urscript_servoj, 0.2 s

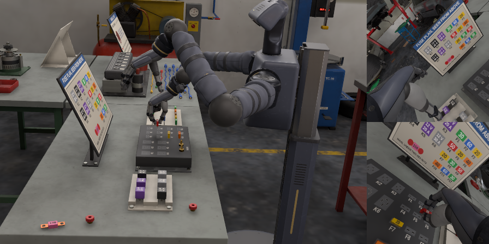R joints 83 23 -90 115 -133 84 -99, 488 13 902, 0 0 -100, 97 22 0, 5, tips 15 37 124, 24 56 125, 6 57 125, -10 41 58, -21 40 52. L joints 96 74 -56 114 84 -98 37, 462 355 1146, 0 0 -100, -100 0 0, 96, tips 15 12 123, 21 -106 124, 4 -106 125, -13 -107 122, -28 -104 102. Torso joints 631. Base. Camera 102 1726 1554, 15 -93 -35, -98 -18 5
servoj([1.4571, 0.4036, -1.5675, 2.0084, -2.3234, 1.4600, -1.7269]) # right
rq_move(243) # right
set_thumb([0.015, 0.037, 0.124]) # right
set_index([0.024, 0.056, 0.125]) # right
set_middle([0.006, 0.057, 0.125]) # right
set_ring([-0.010, 0.041, 0.058]) # right
set_little([-0.021, 0.040, 0.052]) # right
servoj([1.6831, 1.2931, -0.9716, 1.9837, 1.4744, -1.7033, 0.6428]) # left
rq_move(0) # left
set_thumb([0.015, 0.012, 0.123]) # left
set_index([0.021, -0.106, 0.124]) # left
set_middle([0.004, -0.106, 0.125]) # left
set_ring([-0.013, -0.107, 0.122]) # left
set_little([-0.028, -0.104, 0.102]) # left
set_torso([0.631])
set_base([0.000, 0.000, 0.0000])

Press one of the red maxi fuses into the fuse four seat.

servoj([1.4532, 0.2960, -1.5753, 1.9758, -2.3353, 1.5052, -1.6668]) # right
rq_move(255) # right
set_thumb([0.016, 0.048, 0.120]) # right
set_index([0.023, 0.050, 0.124]) # right
set_middle([0.006, 0.053, 0.123]) # right
set_ring([-0.010, 0.042, 0.056]) # right
set_little([-0.021, 0.041, 0.052]) # right
servoj([1.6836, 1.2921, -0.9714, 1.9843, 1.4749, -1.7039, 0.6444]) # left
